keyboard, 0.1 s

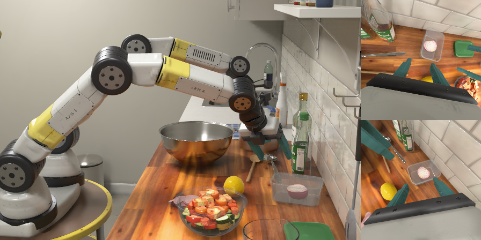R 280 460 1388, 45 79 42, 83 -21 -51, 78. L 281 465 1563, 33 88 -32, -34 -21 -92, 60. Camera 634, 0 24 97, 100 1 0

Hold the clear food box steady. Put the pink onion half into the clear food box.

esc
